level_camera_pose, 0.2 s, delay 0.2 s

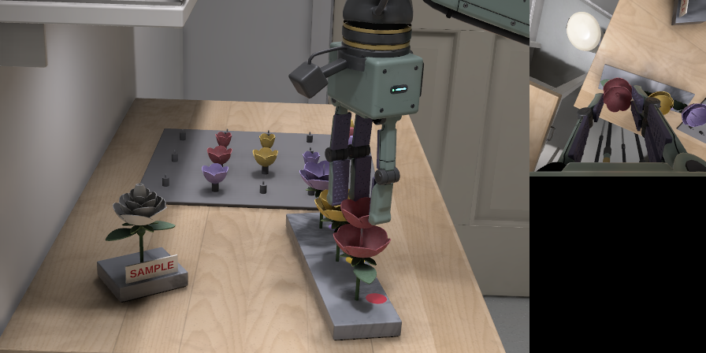R 108 340 805, 0 100 0, -45 0 89, 44. Base. Camera 1327, 1 37 93, 100 -3 0
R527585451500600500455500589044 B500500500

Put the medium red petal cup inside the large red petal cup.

R527588451500600500455500589042
